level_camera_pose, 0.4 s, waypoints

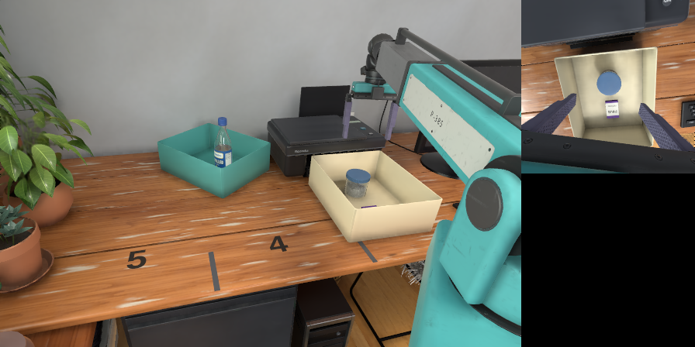R 357 390 976, -1 99 -10, 100 0 -2, 128. Camera 622, 1 49 87, 100 -3 0
R589598494499599490600500498128

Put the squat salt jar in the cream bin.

R589597494499599489600500498128
